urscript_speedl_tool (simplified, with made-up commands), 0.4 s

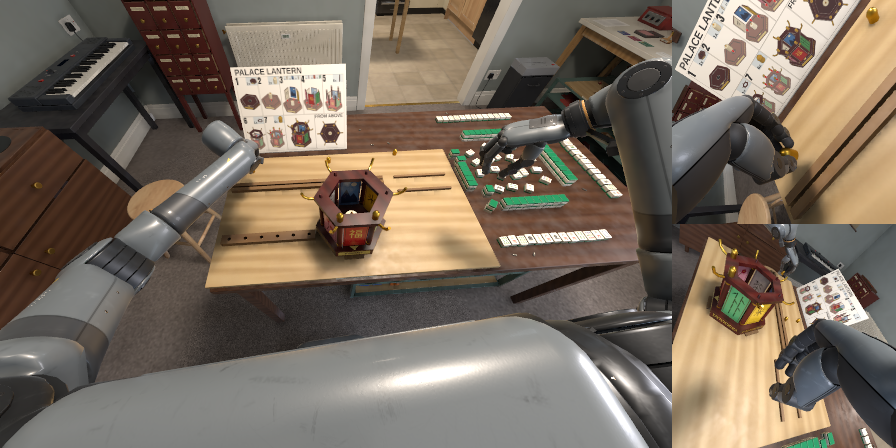R 380 378 393, 0 100 1, -89 -1 45, 20, tips 17 29 124, 25 65 125, 6 65 125, -13 41 66. L -290 545 576, -21 98 4, -12 1 -99, 10, tips 17 -34 123, 25 -60 124, 6 -61 125, -14 -43 56. Base. Head -8 58. Camera 646, 0 84 54, 100 0 0

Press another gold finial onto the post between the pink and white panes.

right: speedl(in_tool([0.000, 0.000, 0.000, 0.00, 0.00, 0.00]), a=5)
right: rq_move(203)
right: set_thumb([0.000, 0.000, 0.000])
right: set_index([0.000, 0.000, 0.000])
right: set_middle([0.000, 0.000, 0.000])
right: set_ring([0.000, 0.000, 0.000])
left: speedl(in_tool([0.150, 0.108, -0.129, -0.02, 0.00, 0.00]), a=5)
left: rq_move(255)
left: set_thumb([0.000, 0.000, 0.000])
left: set_index([0.000, 0.000, 0.000])
left: set_middle([0.000, 0.000, 0.000])
left: set_ring([0.000, 0.000, 0.000])
set_base([0.000, 0.000, 0.000])
set_head([0.00, 0.00])
